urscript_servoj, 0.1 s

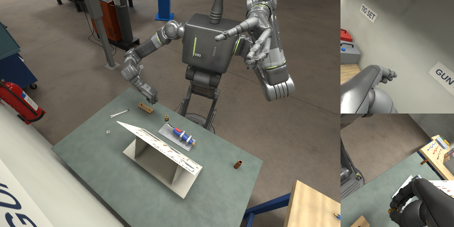R joints 28 51 -26 113 91 -88 -55, 348 -217 145, 1 0 -100, -10 100 0, 2, tips 16 38 124, 24 55 125, 7 54 125, -10 42 58, -22 41 53. L joints 91 24 -29 114 29 -113 115, 489 148 659, 76 -56 -31, -60 -80 -4, 96, tips 15 12 123, 21 -106 124, 4 -106 125, -13 -107 122, -28 -104 102. Torso joints 371. Base. Camera 916 159 878, -57 -25 -79, -42 91 1
servoj([0.4834, 0.8931, -0.4479, 1.9687, 1.5945, -1.5387, -0.9668]) # right
rq_move(251) # right
set_thumb([0.016, 0.038, 0.124]) # right
set_index([0.024, 0.055, 0.125]) # right
set_middle([0.007, 0.054, 0.125]) # right
set_ring([-0.010, 0.042, 0.058]) # right
set_little([-0.022, 0.041, 0.053]) # right
servoj([1.5866, 0.4253, -0.5099, 1.9882, 0.4989, -1.9638, 2.0046]) # left
rq_move(0) # left
set_thumb([0.015, 0.012, 0.123]) # left
set_index([0.021, -0.106, 0.124]) # left
set_middle([0.004, -0.106, 0.125]) # left
set_ring([-0.013, -0.107, 0.122]) # left
set_little([-0.028, -0.104, 0.102]) # left
set_torso([0.371])
set_base([0.000, 0.000, 0.0000])

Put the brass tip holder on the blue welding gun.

servoj([0.6695, 0.7775, -0.5516, 1.8569, 1.6614, -1.7338, -1.1434]) # right
rq_move(255) # right
set_thumb([0.016, 0.043, 0.122]) # right
set_index([0.023, 0.052, 0.124]) # right
set_middle([0.006, 0.051, 0.123]) # right
set_ring([-0.011, 0.043, 0.058]) # right
set_little([-0.021, 0.041, 0.053]) # right
servoj([1.5859, 0.4257, -0.5089, 1.9884, 0.4997, -1.9629, 2.0041]) # left
set_base([0.000, 0.000, 0.0003])
